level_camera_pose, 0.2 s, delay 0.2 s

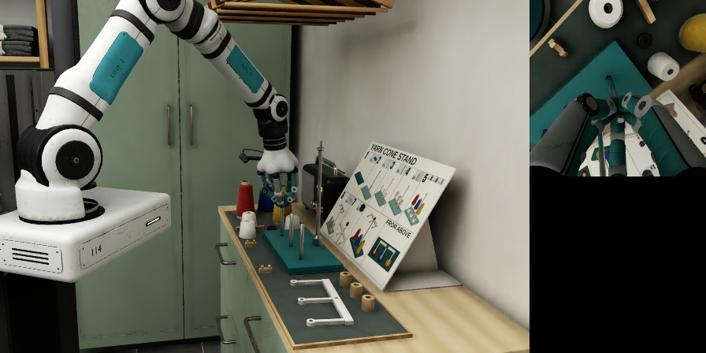R 50 341 1330, 13 98 14, 98 -15 15, 4, tips 0 -8 146, 9 -3 147, 7 8 146, -6 8 146, -9 -3 146. Base. Camera 463, 0 20 98, 100 -1 0
R512585582513598514598485515004t500500500i500500500m500500500r500500500l500500500 B500500500

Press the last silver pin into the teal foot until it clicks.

R512587583513598513598485515027t500524482i465514466m476475471r519470470l535508469
